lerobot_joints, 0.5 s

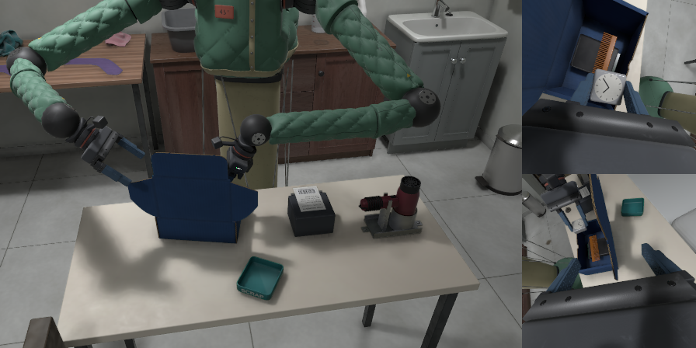R joints 49 56 -54 106 -71 64 -56, 733 -213 261, -1 77 -64, 100 0 -2, 110. L joints 55 42 -78 119 -114 62 -9, 614 0 132, 6 -49 -87, -99 -13 1, 52. Torso joints 809. Base. Camera 1678 204 964, -80 -7 -60, -9 100 0
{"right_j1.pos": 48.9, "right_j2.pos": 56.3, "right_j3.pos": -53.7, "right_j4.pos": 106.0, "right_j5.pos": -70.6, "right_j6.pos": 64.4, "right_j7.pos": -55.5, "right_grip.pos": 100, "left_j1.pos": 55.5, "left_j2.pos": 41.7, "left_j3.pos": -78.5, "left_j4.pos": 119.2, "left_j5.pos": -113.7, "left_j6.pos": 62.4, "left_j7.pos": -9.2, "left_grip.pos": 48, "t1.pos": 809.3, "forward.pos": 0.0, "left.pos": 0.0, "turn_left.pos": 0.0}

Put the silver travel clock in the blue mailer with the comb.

{"right_j1.pos": 48.9, "right_j2.pos": 56.2, "right_j3.pos": -53.8, "right_j4.pos": 106.2, "right_j5.pos": -70.8, "right_j6.pos": 64.2, "right_j7.pos": -55.3, "right_grip.pos": 100, "left_j1.pos": 57.2, "left_j2.pos": 34.0, "left_j3.pos": -79.5, "left_j4.pos": 114.0, "left_j5.pos": -113.9, "left_j6.pos": 63.5, "left_j7.pos": -9.0, "left_grip.pos": 29, "t1.pos": 810.0, "forward.pos": 0.0, "left.pos": 0.0, "turn_left.pos": 0.0}
